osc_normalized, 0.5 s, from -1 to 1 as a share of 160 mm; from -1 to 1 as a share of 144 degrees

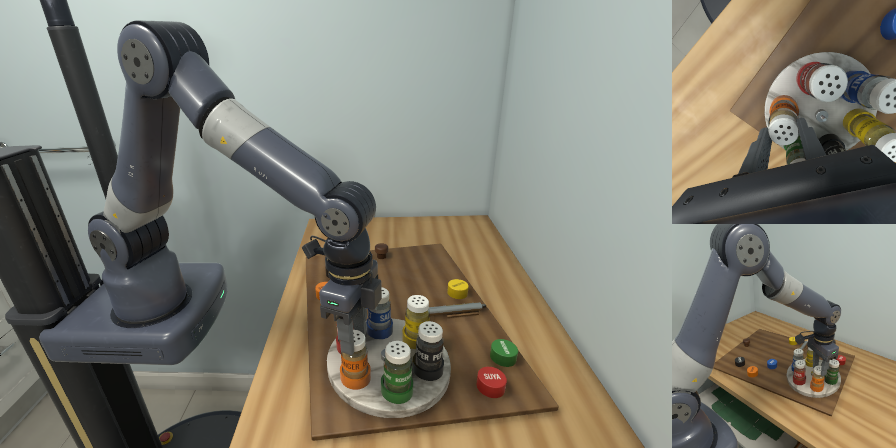R 508 -148 124, 1 0 -100, 38 93 0, 37. Base. Camera 550 -625 556, -11 90 -43, 99 9 -6

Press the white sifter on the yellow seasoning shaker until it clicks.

[-0.001, -0.001, 0.013, 0.000, -0.001, 0.000, 0.15, 0.000, 0.000, 0.000]
